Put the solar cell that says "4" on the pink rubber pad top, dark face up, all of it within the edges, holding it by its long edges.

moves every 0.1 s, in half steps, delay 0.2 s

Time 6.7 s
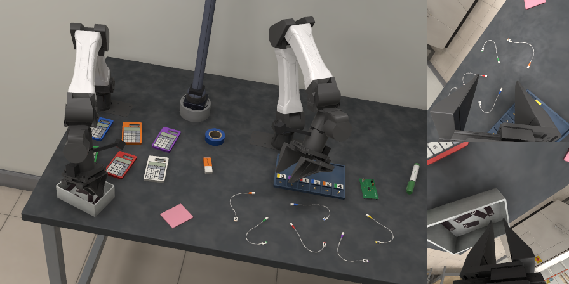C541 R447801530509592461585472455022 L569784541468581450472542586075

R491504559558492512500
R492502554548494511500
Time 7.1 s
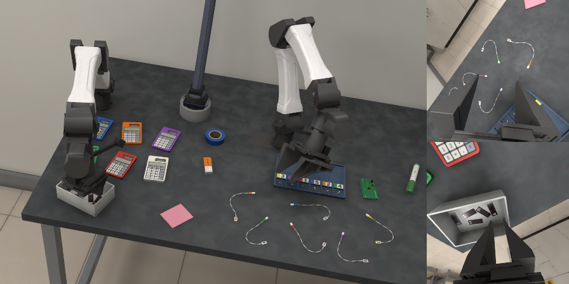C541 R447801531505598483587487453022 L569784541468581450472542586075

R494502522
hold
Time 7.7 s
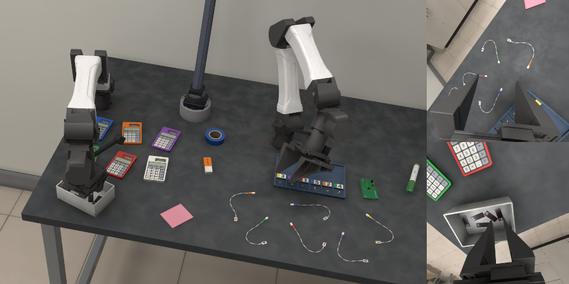C541 R446801535503600495588495453022 L569784541468581450472542586075

R509554492498506501500
R510560494498506501500
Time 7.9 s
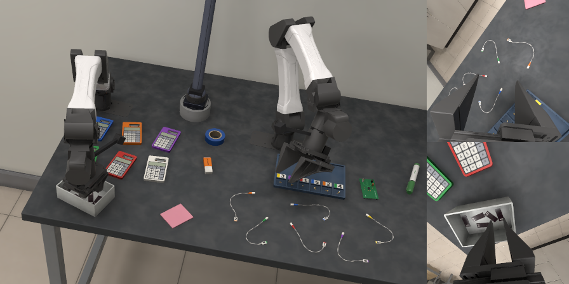C541 R446801535503600496588495453022 L569784541468581450472542586075

R506556494498506501500
R503546493
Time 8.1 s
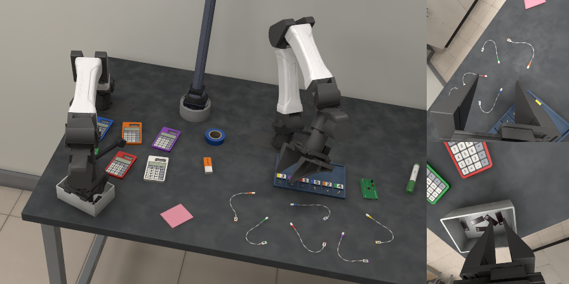C541 R447805536503600497588496453022 L569784541468581450472542586075

R501536495498504501500
R500528496
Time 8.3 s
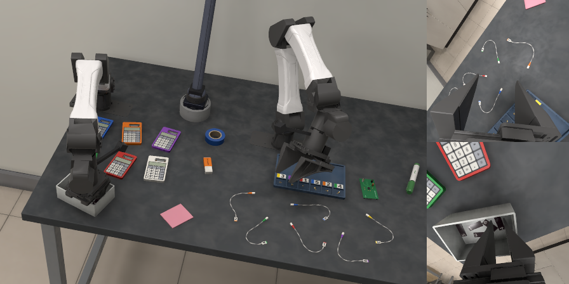C541 R447809536503600498588496452022 L569784541468581450472542586075

hold
hold
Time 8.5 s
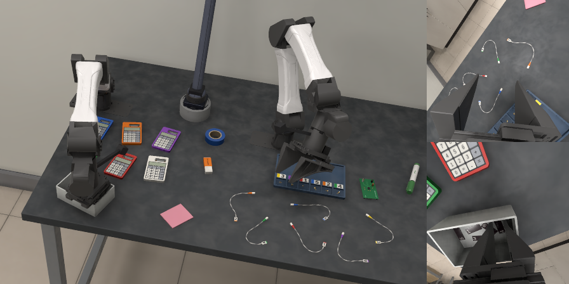C541 R447811536503600497587496451022 L569784541468581450472542586075

R500518496501502502495
hold
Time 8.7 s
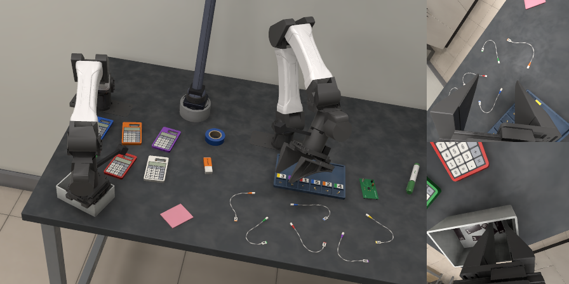C541 R447811536503600497587496451022 L569784541468581450472542586075

R498518497501502502495
R498516497
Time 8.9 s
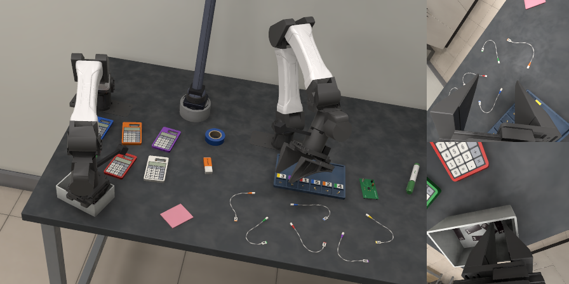C541 R447811536503600497587496451017 L569784541468581450472542586075

R496516498499502503496
hold
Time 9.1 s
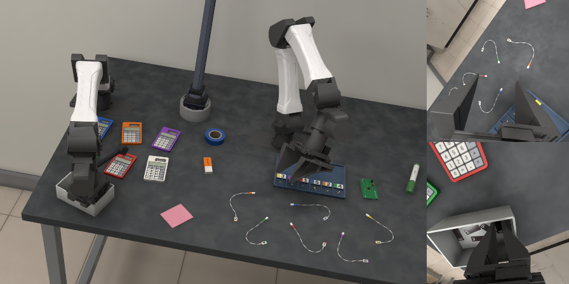C541 R448811536503600497587496451014 L569784541468581450472542586075

R497516495499502503496
hold
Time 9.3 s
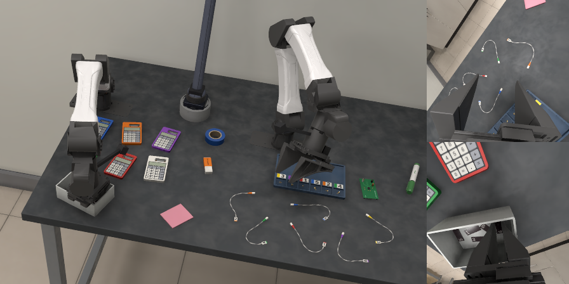C541 R448811537504600498587496451013 L569784541468581450472542586075

hold
R492516484489502509492
R488514477479504512500
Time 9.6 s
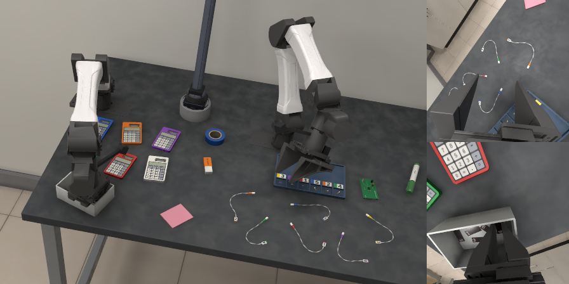C541 R448811537504600498587496451013 L569784541468581450472542586075

R487514475473504516500
R486512469466504521500
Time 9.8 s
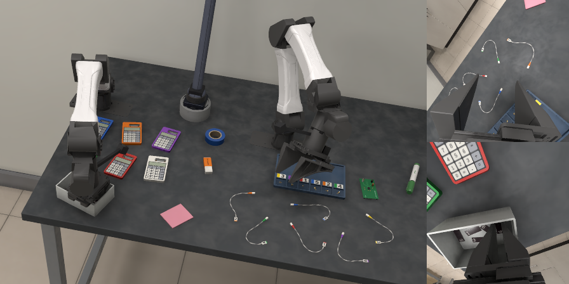C541 R448811537504600498587496451013 L569784541468581450472542586075

R486506469464504522500
R487500470463504524500
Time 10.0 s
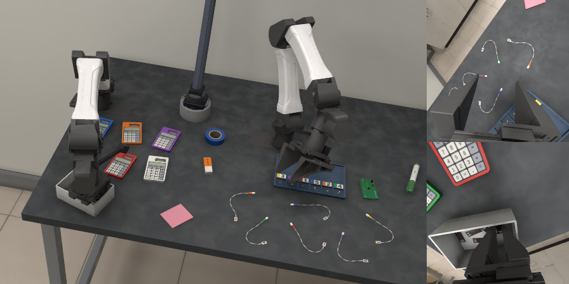C541 R448811538502600495587495451013 L569784541468581450472542586075

R483490468463506524500
R479476466463506524500
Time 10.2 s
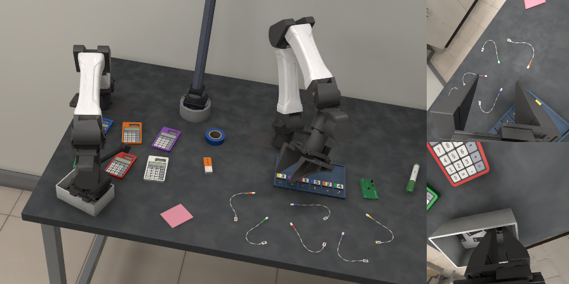C541 R448811538499599489587495451013 L569784541468581450472542586075

R480448463461506524500
R486420462456506524500
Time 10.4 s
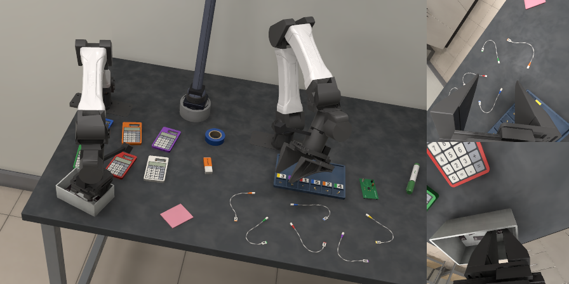C541 R448810537495598482587496452013 L569784541468581450472542586075

R499402468454500521500
R515404475455492518500
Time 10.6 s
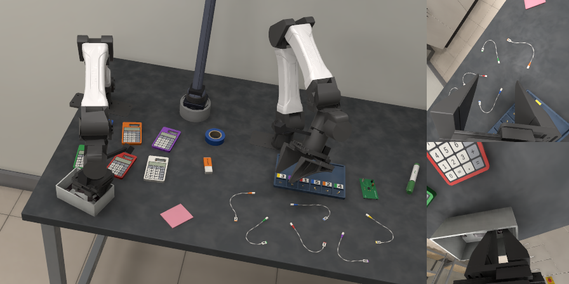C541 R447808536490596475588497452013 L569784541468581450472542586075

R542430480463478513500
R565456480472468508500
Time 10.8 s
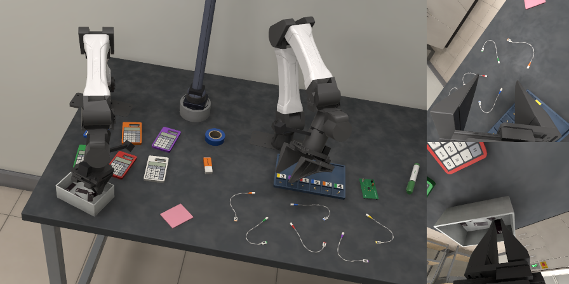C541 R447801534486593465588496452013 L569784541468581450472542586075

R583480478480458505500
R593494479484454505500
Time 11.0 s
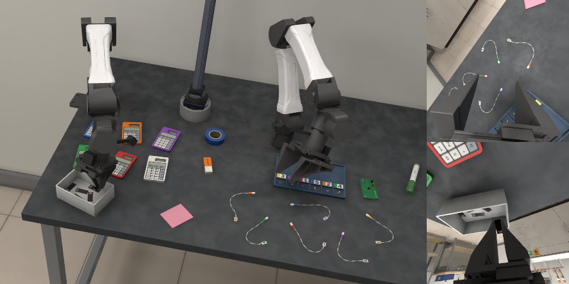C541 R449795534484588456589494455013 L569784541468581450472542586075

R596498482486452504500
R599500483486452504500
